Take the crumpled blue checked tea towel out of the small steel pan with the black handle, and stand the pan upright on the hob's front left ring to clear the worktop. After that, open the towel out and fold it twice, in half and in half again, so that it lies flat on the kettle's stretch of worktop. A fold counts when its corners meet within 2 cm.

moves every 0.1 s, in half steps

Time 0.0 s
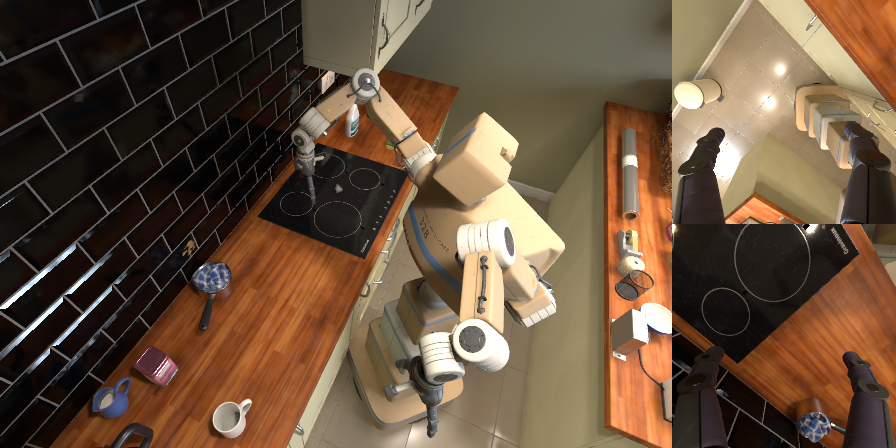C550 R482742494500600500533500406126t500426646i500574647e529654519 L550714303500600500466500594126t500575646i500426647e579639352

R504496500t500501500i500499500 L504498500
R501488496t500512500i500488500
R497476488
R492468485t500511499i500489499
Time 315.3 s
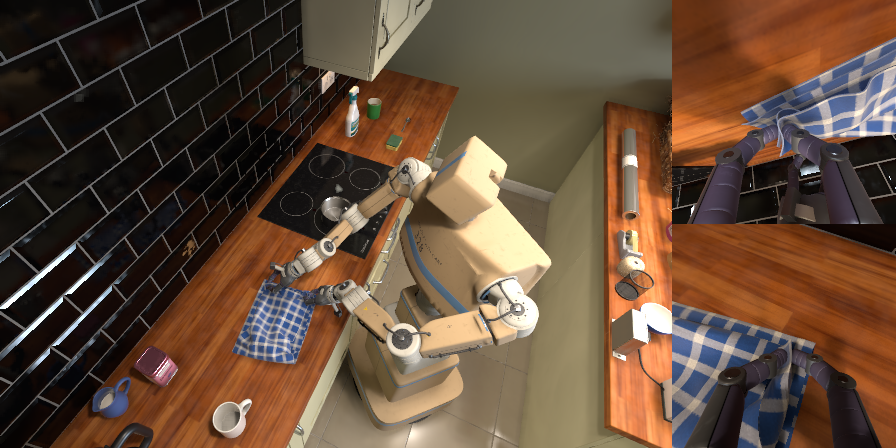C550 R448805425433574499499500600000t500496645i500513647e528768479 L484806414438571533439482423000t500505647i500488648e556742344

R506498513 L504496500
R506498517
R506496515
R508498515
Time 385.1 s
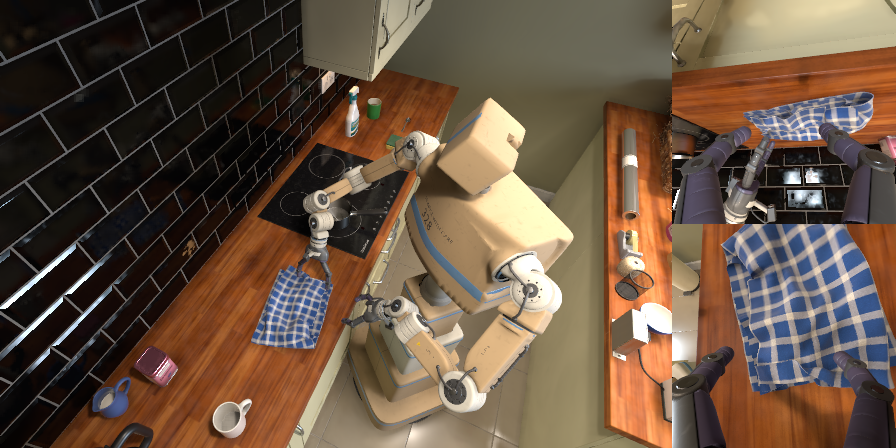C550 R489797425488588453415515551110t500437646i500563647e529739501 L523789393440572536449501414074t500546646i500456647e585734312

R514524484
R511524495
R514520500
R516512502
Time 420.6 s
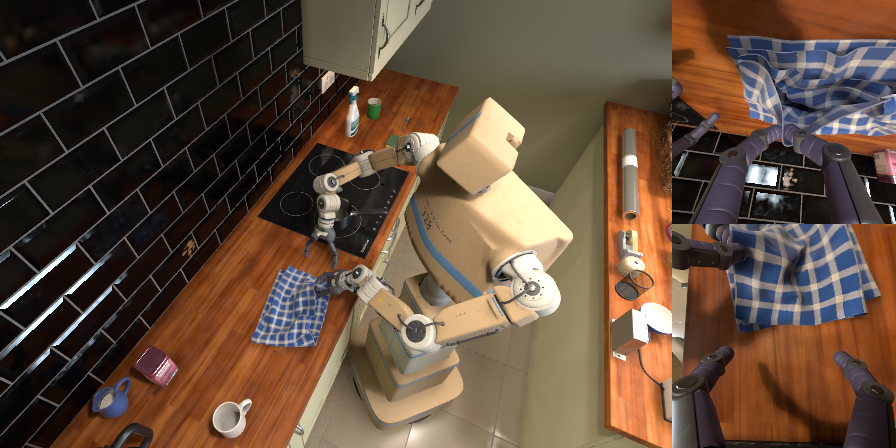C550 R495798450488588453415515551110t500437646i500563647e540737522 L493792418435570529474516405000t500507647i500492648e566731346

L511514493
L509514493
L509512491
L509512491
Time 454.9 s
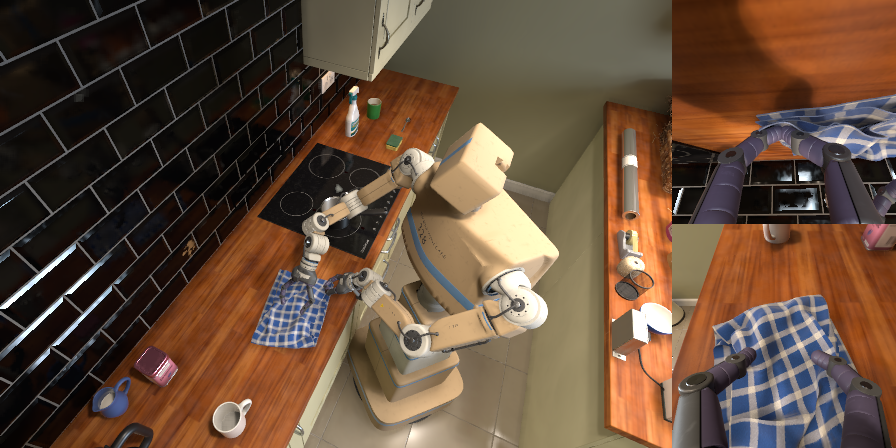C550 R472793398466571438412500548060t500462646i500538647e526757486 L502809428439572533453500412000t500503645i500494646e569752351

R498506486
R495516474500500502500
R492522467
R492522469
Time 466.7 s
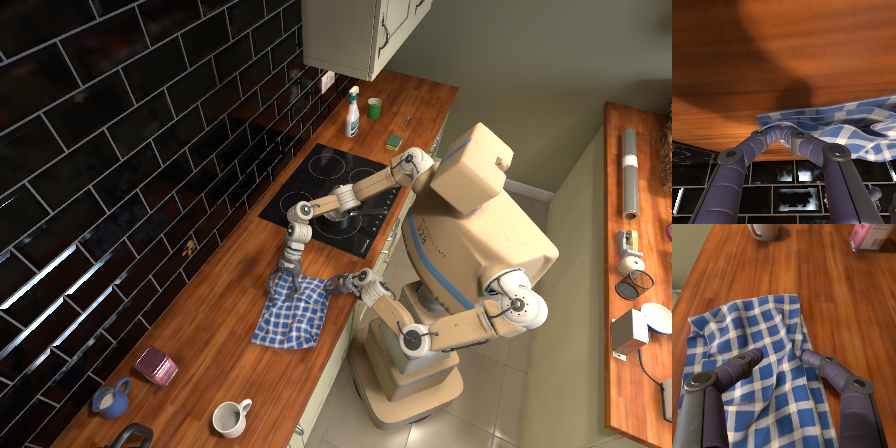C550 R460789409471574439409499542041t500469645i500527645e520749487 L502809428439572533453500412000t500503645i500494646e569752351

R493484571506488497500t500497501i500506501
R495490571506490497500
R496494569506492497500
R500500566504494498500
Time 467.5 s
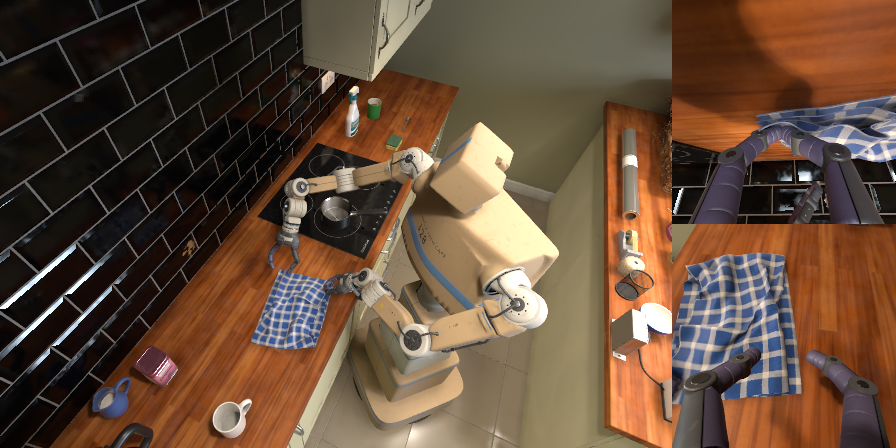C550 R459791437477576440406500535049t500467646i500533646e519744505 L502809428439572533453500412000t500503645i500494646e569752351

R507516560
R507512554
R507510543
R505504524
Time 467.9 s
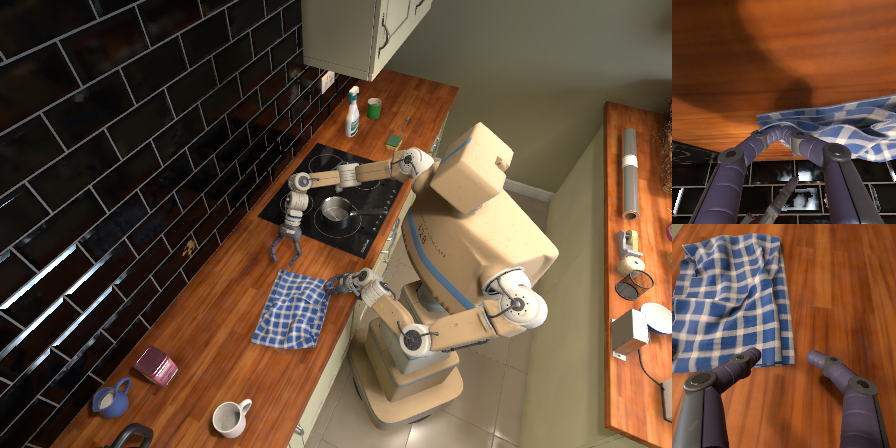C550 R460794447477576439406500535049t500467646i500533646e523744513 L502809428439572533453500412000t500503645i500494646e569752350

hold
hold
hold
hold
Re495486509
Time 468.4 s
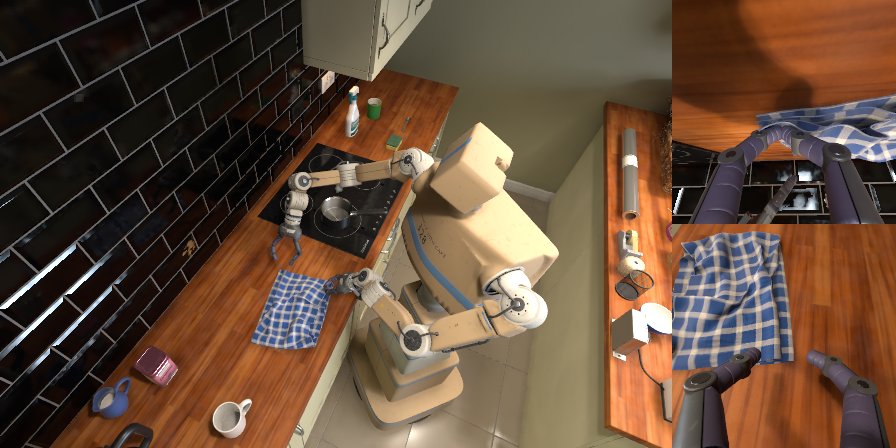C550 R460794448477576440406500535049t500467646i500533646e523744513 L502809428439572533453500412000t500503645i500494646e569752350

Re492474517
Re491468521
Re490468519
Re490466517
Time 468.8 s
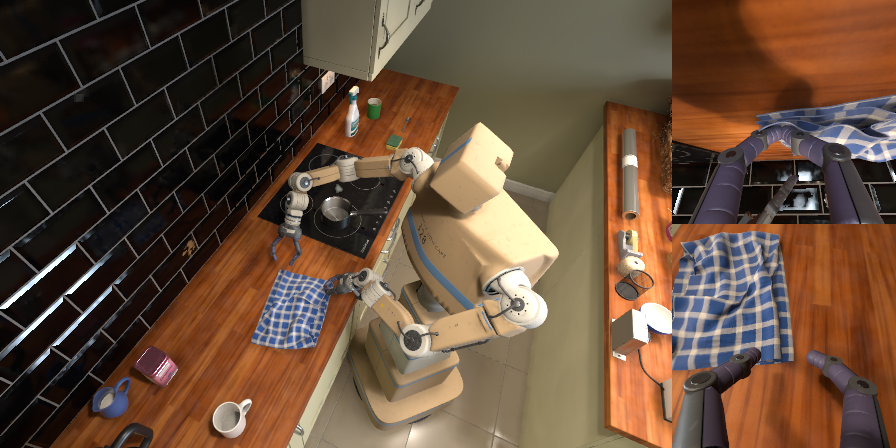C550 R460795447477576440406500535049t500467646i500533646e522738517 L502809428439572533453500412000t500503645i500494646e569752350

Re490466513
R504500498500500496500
R501508496498498486500e477482477
R501516492497496476500e466482452
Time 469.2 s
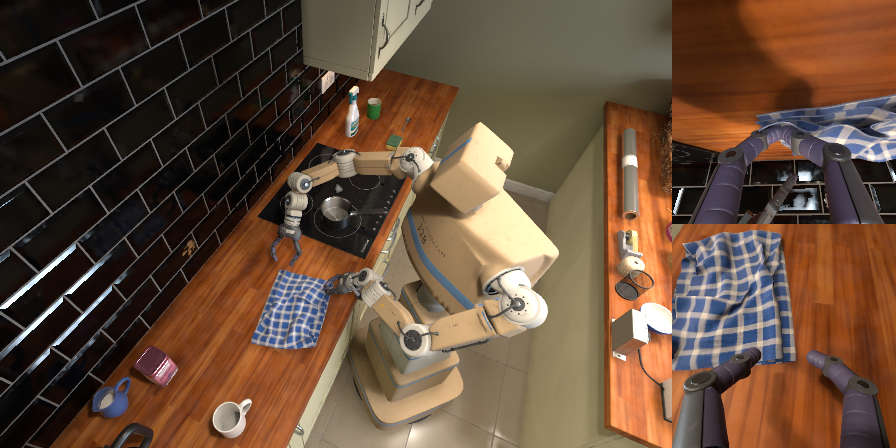C550 R460796447481577439406504535049t500467646i500533646e519733518 L502809428439572533453500412000t500503645i500494646e569752350

R497520490494496470500e457478429
R499522488494496468500e454474407
R504522485496496470500e454468385
R503514492497498478500e463466378
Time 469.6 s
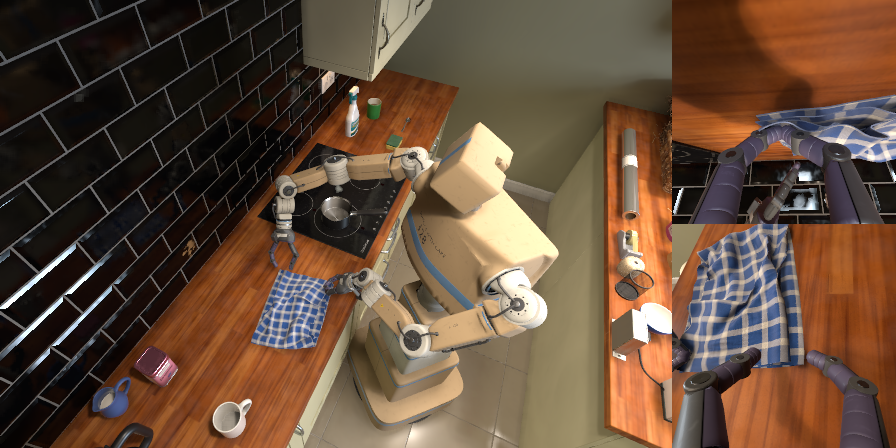C550 R460801445500576435409526531049t500467646i500533646e510728501 L502809428439572533453500412000t500503645i500494646e569752350

R498506498e478478406
R498504500502502498500
R506512499
R508512499
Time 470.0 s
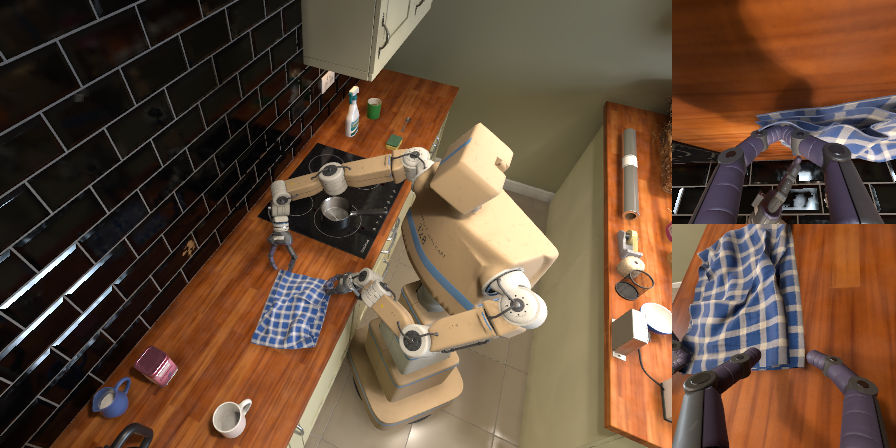C550 R458804444504576435410531531049t500467646i500533646e507726488 L502809428439572533453500412000t500503645i500494646e569752350

R508512497
R507510495
R508504497500500500500
hold
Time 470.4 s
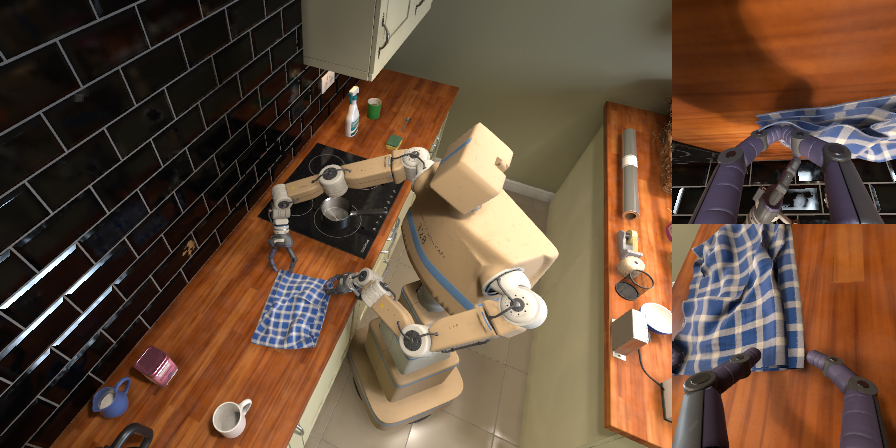C550 R459806444504576435410531531049t500467646i500533646e508727487 L502809428439572533453500412000t500503645i500494646e569752350

hold
R506496499
hold
hold
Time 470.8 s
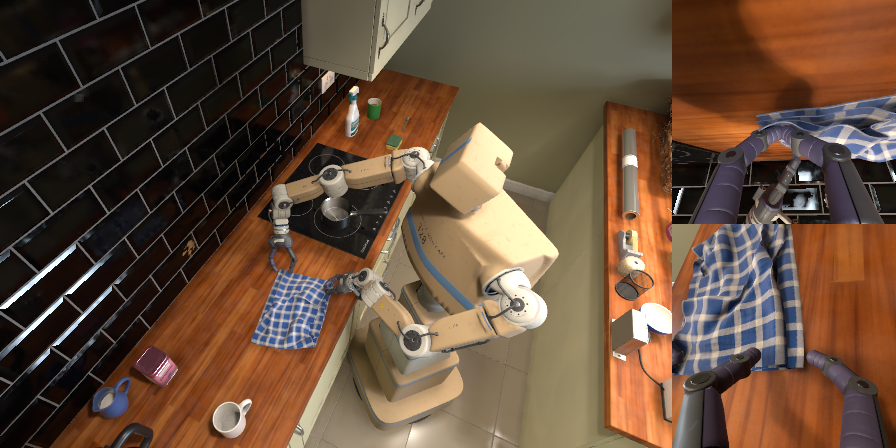C550 R459806444504576435410531531049t500467646i500533646e508727487 L502809428439572533453500412000t500503645i500494646e569752350

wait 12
R508498499t500506500i500495500
R508502499t500512500i500489500
R508502499t500512500i500489500
R508502499t500511500i500489500
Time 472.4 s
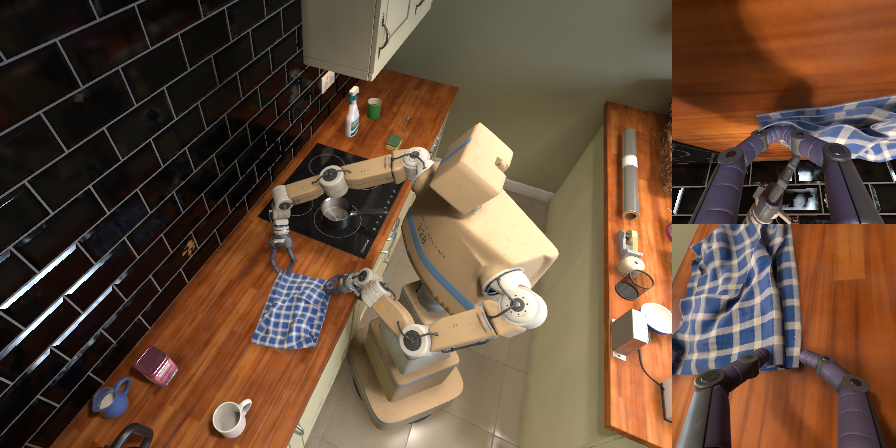C550 R459807444504576435410531531029t500478646i500523646e508728486 L502809428439572533453500412000t500503645i500494646e569752350

R508500499t500505500i500496500
R510500499t500504500i500496501
Rt500501500i500499501
Rt500509497i500488496
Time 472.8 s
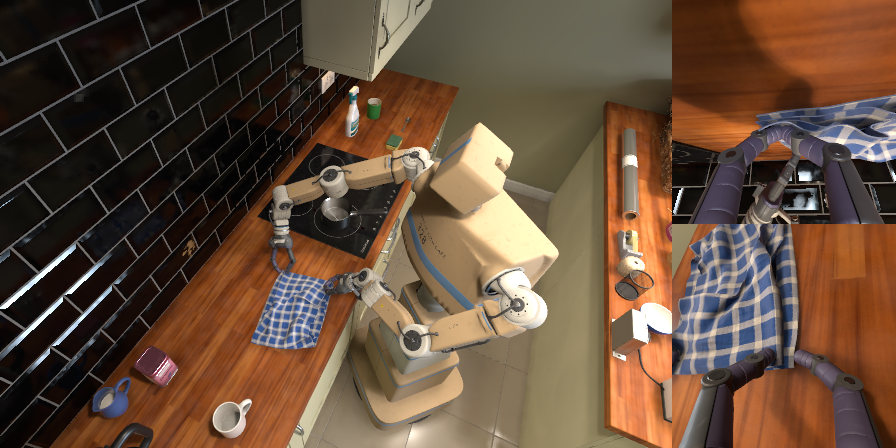C550 R459808444504576435410531531019t500483646i500518646e508728486 L502809428439572533453500412000t500503645i500494646e569752350

R510500499t500518492i500476489
Rt500519492i500474488
R508498499t500508497i500489496
R508496499t500500501i500501502
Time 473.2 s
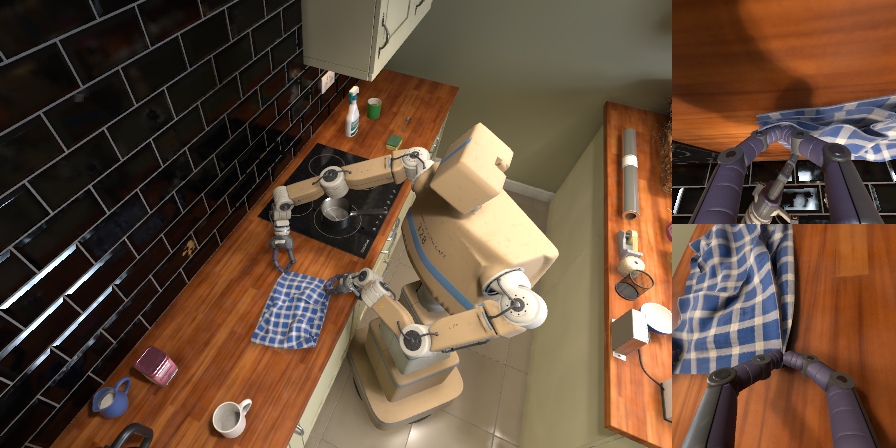C550 R459809444504576435410531531000t500492643i500506642e508728486 L502809428439572533453500412000t500503645i500494646e569752350

R510496499t500498502i500505503
R514496496i500505503
Ri500503502
Rt500500501
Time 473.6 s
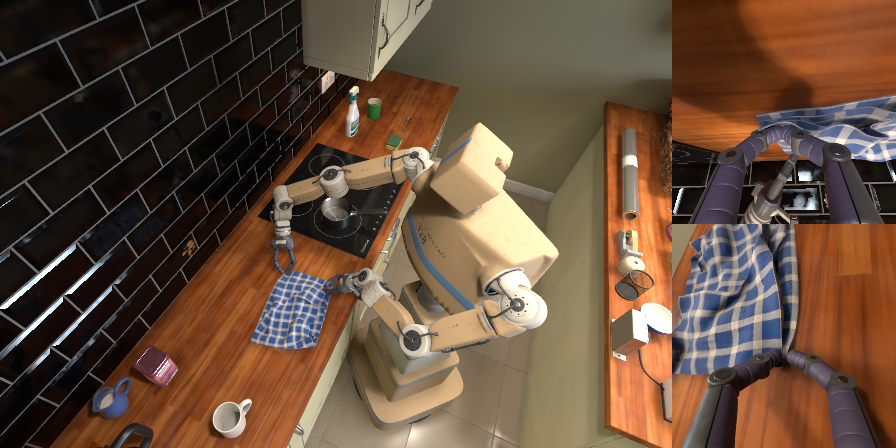C550 R460809444504576435410531531004t500490645i500511645e508729487 L502809428439572533453500412000t500503645i500494646e569752350

hold
Ri500501501
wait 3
Ri500502501
R510494497
hold
hold
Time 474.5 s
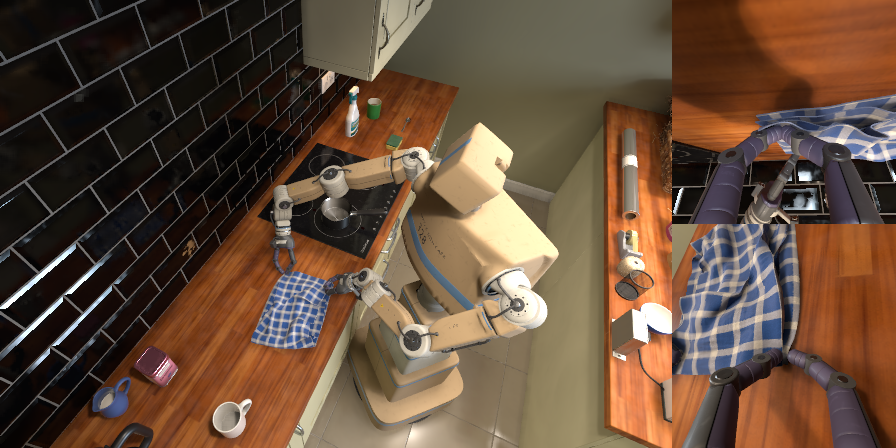C550 R460808444504576435410531531005t500490645i500512646e508729487 L502809428439572533453500412000t500503645i500494646e569752350

hold
R506492499t500497501i500503501
R502488502t500487502i500512502
R500484502t500476501i500522501
R500482502t500475500i500523500
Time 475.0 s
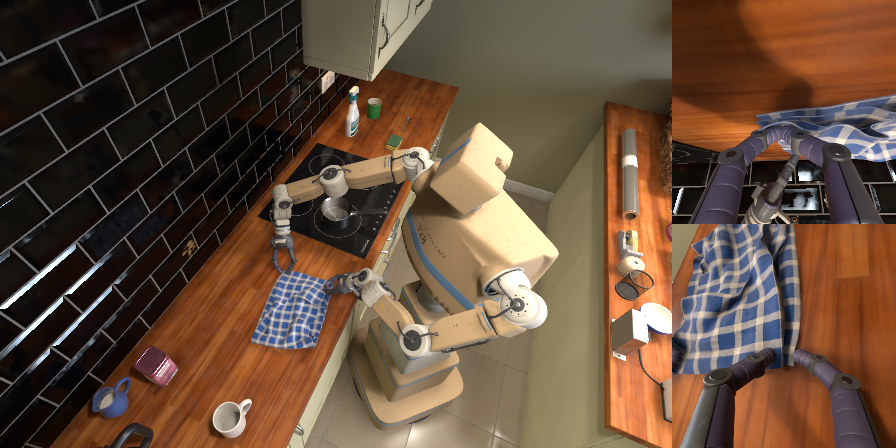C550 R460807444504576435410531531026t500479647i500521648e508728487 L502809428439572533453500412000t500503645i500494646e569752350

R502480504
R505480507
R508476517
R511474523
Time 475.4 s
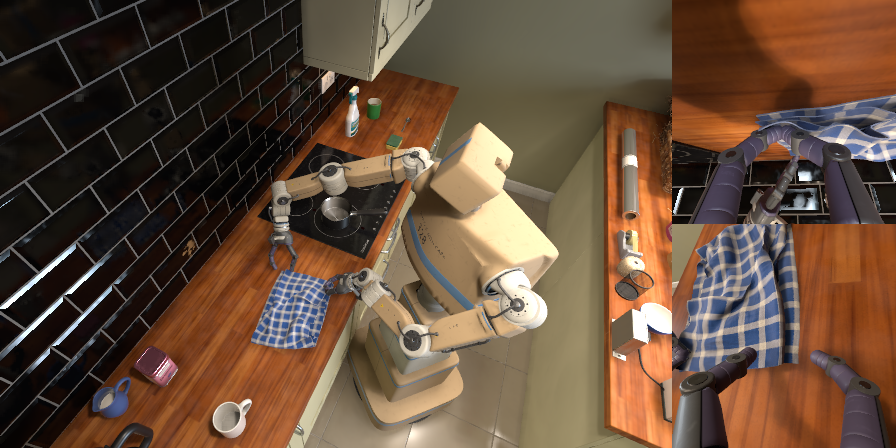C550 R459804446504576435410531531059t500462646i500537647e508726489 L502809428439572533453500412000t500503645i500494646e569752350

R512472529e500490536
R511470527e504490546
R513470527e506490550
R513474523e505490542
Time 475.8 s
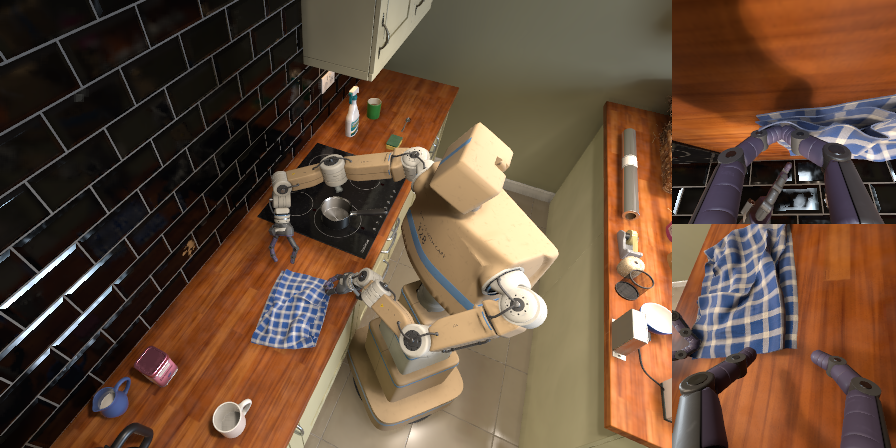C550 R460799452504576435410531531059t500462646i500538647e508724499 L502808428439572533453500412000t500503645i500494646e569752350

R510484515
R509492505
hold
hold
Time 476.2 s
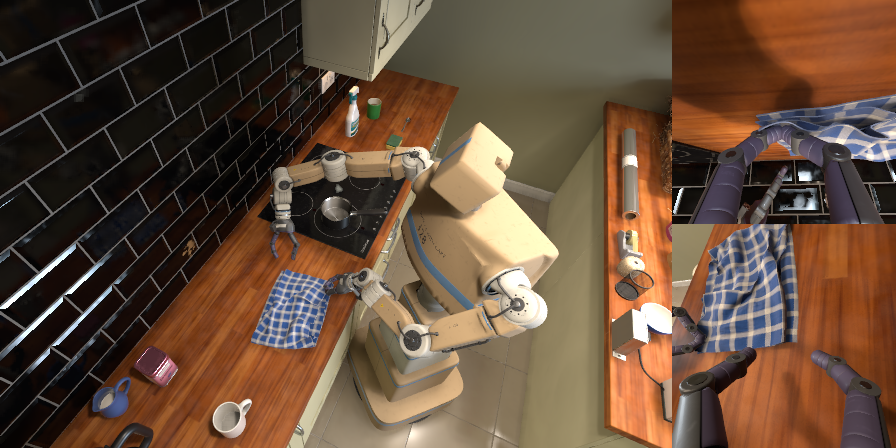C550 R460797454504576435410531531059t500462646i500538647e509723503 L502809428439572533453500412000t500503645i500494646e569752350

R518502514491502505500
R526506533483502510500
R528508549478504515500
R528508551476504515500
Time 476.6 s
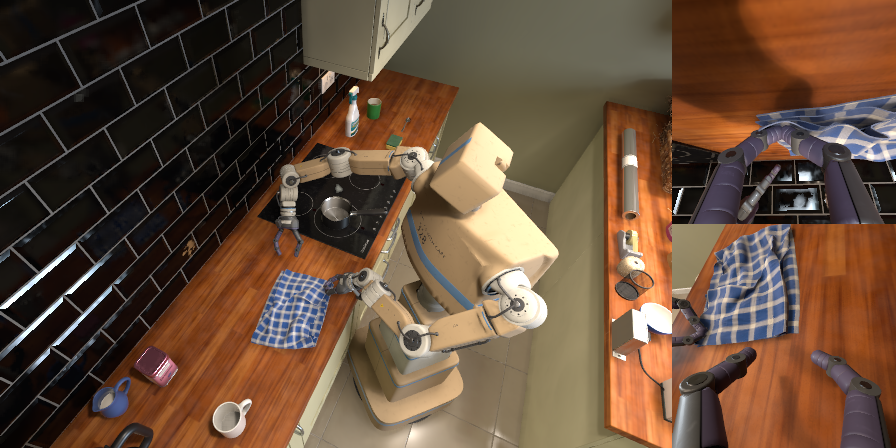C550 R463799460498569428409528529059t500462646i500538647e516729516 L502809428439572533453500412000t500503645i500494646e569752350

R528508549476506515500
R528508547477506513500
R525508543479504513500
R521506538481502512500
